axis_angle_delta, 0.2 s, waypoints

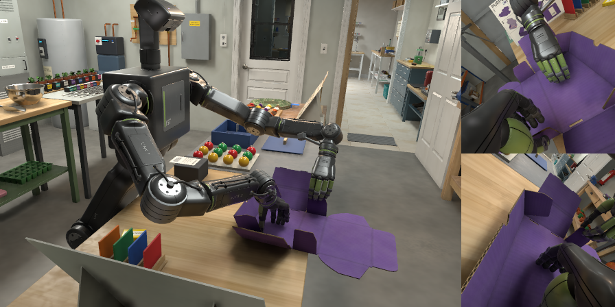R 448 -54 16, 0 1 -100, 28 96 1, 77, tips 16 -1 124, 21 90 126, 4 92 125, -13 94 122, -27 94 107. L 571 107 77, -9 1 -100, 5 100 0, 20, tips 15 -30 124, 21 -65 125, 4 -64 125, -12 -63 122, -28 -65 109. Base. Camera 594 -1028 617, -26 90 -34, 96 29 3

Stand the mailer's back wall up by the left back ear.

right position: -0.3 -0.3 -1.4; rotation: -0.91 0.43 0.00 0.6; gripper: 7.5; thumb: -0.1 0.2 0.1; index: 0.0 0.2 0.0; middle: 0.0 0.0 0.1; ring: 0.0 -0.1 0.0; little: 0.0 0.1 0.0
left position: 0.1 0.0 -1.3; gripper: 1.3; thumb: 0.0 -0.5 -0.1; index: 0.0 0.4 0.0; middle: 0.0 0.2 0.0; ring: 0.0 0.2 0.0; little: 0.0 0.2 0.0
base: 0.0 0.0 0.0
